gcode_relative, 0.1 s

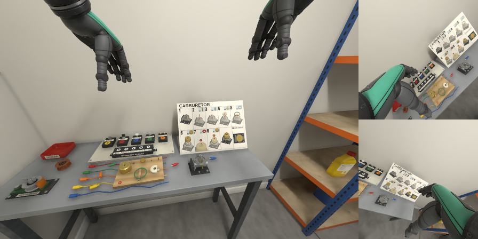R 468 -173 510, 0 0 -100, 100 0 0, 96, tips 15 -12 123, 21 106 124, 4 106 125, -13 107 122, -28 104 102. L 441 189 452, 0 1 -100, -100 0 0, 96, tips 15 12 123, 21 -106 124, 4 -106 125, -13 -107 122, -28 -104 102. Base. Head 4 22. Camera 135 5 501, 89 7 -45, 7 -100 -1

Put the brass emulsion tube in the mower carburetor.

M100 (base) 12.1 -21.7 0.7
